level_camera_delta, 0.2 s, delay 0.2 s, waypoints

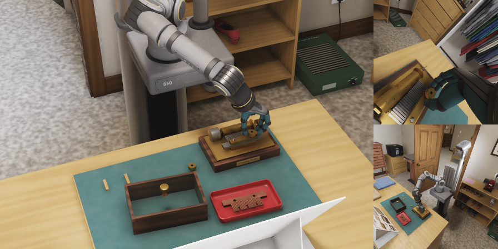R 144 1125 1294, -13 99 -6, 92 14 35, 28, tips 12 19 105, 20 60 105, 6 60 105. Base. Camera 1221, -2 65 76, 100 3 0

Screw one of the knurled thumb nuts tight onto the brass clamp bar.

R499503501502422499499t499501499i500500500m500500500 B500500500
